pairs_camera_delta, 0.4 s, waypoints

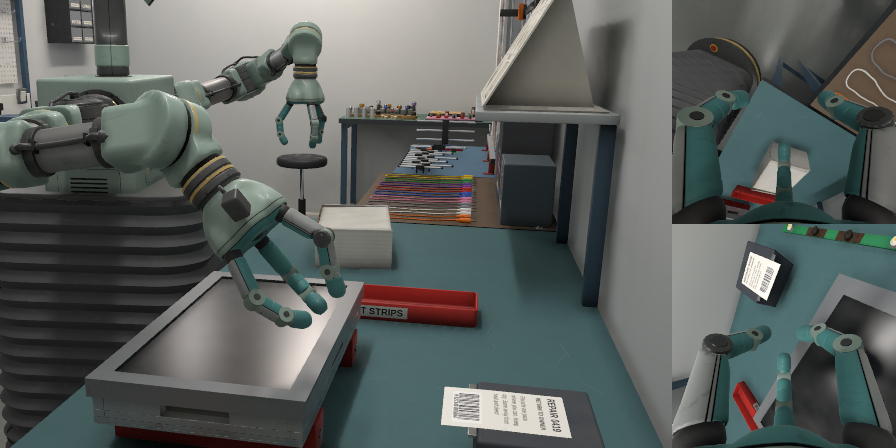R -21 80 724, 67 74 -6, -67 64 38, 34, tips 0 -25 147, 22 12 146, -22 13 146. L -77 -209 1734, -1 97 24, 61 -18 77, 86, tips 0 51 147, 44 -25 147, -44 -25 146. Base. Camera 404, 1 -97 -24

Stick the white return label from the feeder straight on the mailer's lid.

R: position x=-9 y=+7 z=-30 rotation rx=+0.1 ry=+5.9 rz=-1.0 grip=+1 thumb thumb_x=+0 thumb_y=+0 thumb_z=-1 index index_x=+0 index_y=+0 index_z=+0 middle middle_x=+0 middle_y=+0 middle_z=+0 | L: position x=+1 y=+0 z=-1 rotation rx=+0.2 ry=+0.3 rz=+0.3 grip=+1 thumb thumb_x=+0 thumb_y=+0 thumb_z=+0 index index_x=+0 index_y=+0 index_z=+0 middle middle_x=-1 middle_y=-1 middle_z=+1 | base forward=+0 left=+0 turn_left=+0.0
